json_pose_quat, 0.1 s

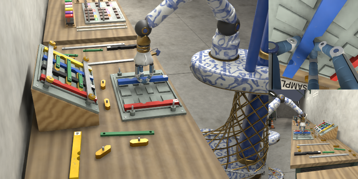R 434 335 56, -3 3 -100, -38 92 4, 15, tips 0 -35 146, 5 3 146, -5 3 146. Base. Camera 202 1645 784, 18 -84 -51, -98 -21 0
{"arm": {"position": [0.434, 0.335, 0.056], "rotation": [0.009, 0.194, -0.981, -0.018], "gripper": 0.015, "thumb": [0.000, -0.035, 0.146], "index": [0.005, 0.003, 0.146], "middle": [-0.005, 0.003, 0.146]}, "base": [0.000, 0.000, 0.000]}

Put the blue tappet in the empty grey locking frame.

{"arm": {"position": [0.434, 0.334, 0.059], "rotation": [0.009, 0.194, -0.981, -0.016], "gripper": 0.026, "thumb": [0.000, -0.007, 0.135], "index": [-0.024, -0.014, 0.119], "middle": [0.024, -0.014, 0.119]}}
